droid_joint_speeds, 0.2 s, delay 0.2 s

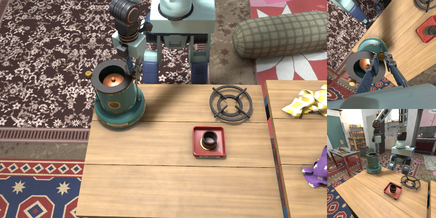R joints -21 13 -48 126 13 45 173, 362 -146 267, 0 -1 -100, 49 87 -1, 22. Torso joints 389. Base. Camera 1042 11 1134, -51 -4 -86, -4 100 -3

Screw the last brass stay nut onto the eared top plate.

[0.00, 0.00, 0.00, 0.00, 0.00, 0.00, 0.00, 0.77, 0.000, 0.000, 0.000, 0.00]
